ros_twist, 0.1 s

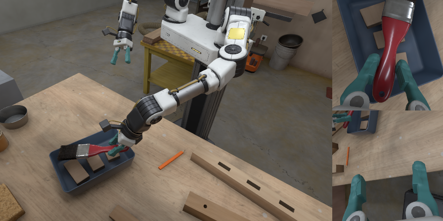R 459 -70 183, 53 52 -68, 32 -86 -40, 72. L 681 245 92, 48 -31 -82, -54 -84 0, 25. Camera 853 624 630, -53 -52 -67, -76 65 10

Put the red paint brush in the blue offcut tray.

right_twist: {linear: {x: 0.000, y: 0.000, z: 0.000}, angular: {x: 0.00, y: 0.00, z: 0.00}}
right_gripper: {position: 0.072}
left_twist: {linear: {x: 0.000, y: 0.000, z: 0.000}, angular: {x: 0.00, y: 0.00, z: 0.00}}
left_gripper: {position: 0.000}
